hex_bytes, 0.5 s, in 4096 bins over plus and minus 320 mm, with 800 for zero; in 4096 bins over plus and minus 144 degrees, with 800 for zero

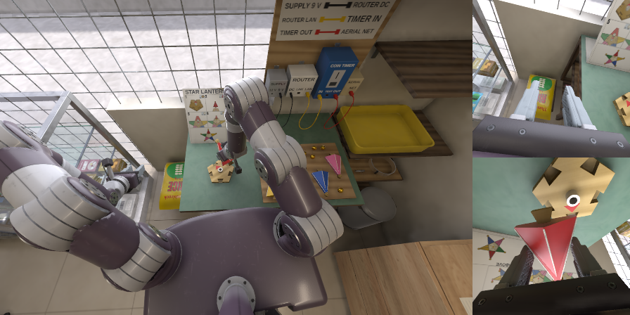R -54 769 472, -25 86 44, -82 5 -57, 62. L -416 690 346, -5 62 78, 100 0 7, 40. Base. Camera 890, 0 86 50, 100 0 0

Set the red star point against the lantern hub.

7498DE9427DA8F87EF5CC80080080080080080093A800800800
